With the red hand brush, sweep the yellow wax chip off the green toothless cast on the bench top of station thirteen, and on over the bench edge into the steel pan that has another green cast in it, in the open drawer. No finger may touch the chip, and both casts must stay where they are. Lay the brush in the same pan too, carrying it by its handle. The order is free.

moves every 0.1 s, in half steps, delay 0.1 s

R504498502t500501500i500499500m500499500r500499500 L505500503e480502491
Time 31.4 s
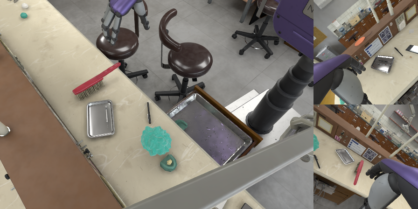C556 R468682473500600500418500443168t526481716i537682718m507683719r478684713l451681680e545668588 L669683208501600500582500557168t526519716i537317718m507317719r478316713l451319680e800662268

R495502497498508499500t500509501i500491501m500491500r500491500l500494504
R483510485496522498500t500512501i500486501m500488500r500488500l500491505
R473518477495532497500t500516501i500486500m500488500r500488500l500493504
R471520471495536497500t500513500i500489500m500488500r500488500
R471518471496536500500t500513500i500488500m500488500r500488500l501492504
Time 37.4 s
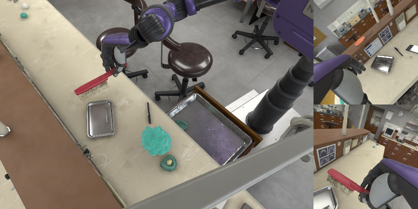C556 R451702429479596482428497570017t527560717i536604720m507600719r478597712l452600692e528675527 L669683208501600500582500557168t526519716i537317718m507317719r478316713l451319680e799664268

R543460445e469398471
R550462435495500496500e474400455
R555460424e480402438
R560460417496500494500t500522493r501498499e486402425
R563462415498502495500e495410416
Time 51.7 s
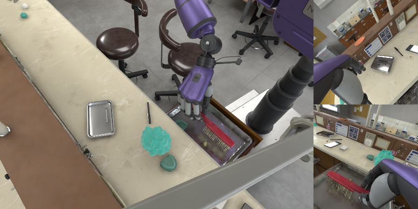C556 R560736389524594475435497424017t526559717i536603719m507600719r478597712l452600692e522625540 L669684208501600500583500556168t526519716i537317718m507317719r478316713l451319680e799665268

R501514503
hold
hold
hold
R502498501500500500500t500517495i500489497m501496499r500499500
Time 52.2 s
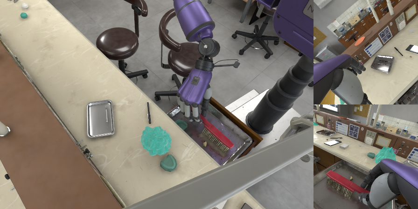C556 R560739389524594475435497424017t526559717i536603719m507600719r478597712l452600692e522627541 L669683208501600500583500556168t526519716i537317718m507317719r478316713l451319680e799665268

R502496501t500506499i500496499m500499500
Rt500499500i500501500m500501500r500501500l500501500
R503494503t500498500i500502500m500502500r500502500l500503500
R501492503t500497500i500504500m500503500r500504500l500504500
R502488501t500497500i500504500m500504500r500505500l500505500
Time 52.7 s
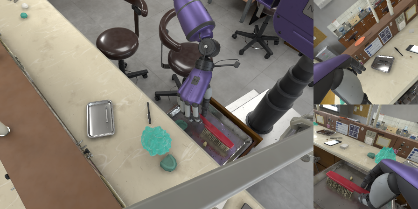C556 R560738390524594475435497424021t526556718i537605719m507602719r478598713l452602692e522626541 L669683208501600500583500557168t526519716i537317718m507317719r478316713l451319680e799665268

R502476501t500489500i500512500m500514500r500517500l501512500
R502460501t500482500i500518500m500515499r500525500l500519500
R500444504t500476500i500525500m500520500r501520500l500528500e502456496
R498434510t500477500i500522500m500523500r500522500l500524500e505446503 Le482500492
R487428518t500486500i500515500m500519501r500517500l500519499e511442520
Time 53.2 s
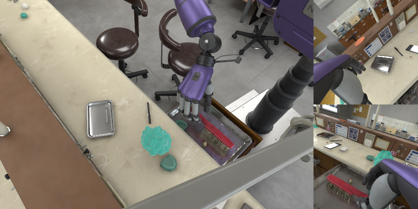C556 R560729390524594474434496425066t526534718i537629720m507623719r478624713l452629692e523618544 L669683208501600500583500556168t526519716i537317718m507317719r478316713l451319680e799664268

R479426528i500507500m500513500r500514500l499511499e515442529
R475430530e516444536
R475432526
R483452523l500501500
R486468516
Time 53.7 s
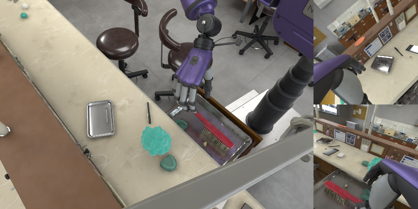C556 R554710396524593474434496425090t526524718i537640720m507640719r478640713l452644691e528606556 L670683208501600500583499556168t526519716i537317718m507317719r478316713l451319680e799665267

R494484508
hold
hold
hold
hold
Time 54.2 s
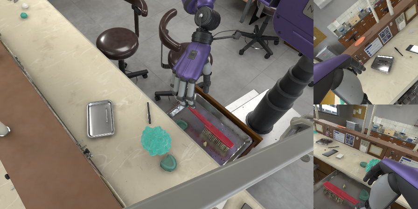C556 R552708398525594475435497424090t526524718i537640720m507640719r478640713l452645691e529605558 L669683208501600500582500557168t526519716i537317718m507317719r478316713l451319680e799665267

hold
hold
hold
hold
hold
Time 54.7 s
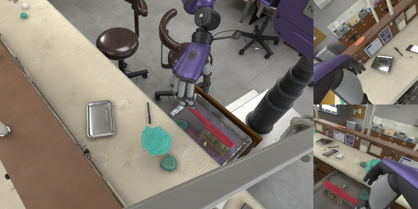C556 R552708398525594475435497424090t526524718i537640720m507640719r478640713l452645691e529605558 L669683208501600500582500557168t526519716i537317718m507317719r478316713l451319680e799665267

hold
hold
hold
hold
hold
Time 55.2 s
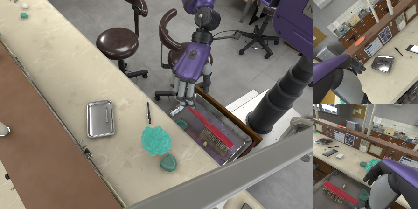C556 R552708398525594475435497424090t526524718i537640720m507640719r478640713l452645691e529605558 L669683208501600500583500557168t526519716i537317718m507317719r478316713l451319680e799665267

done
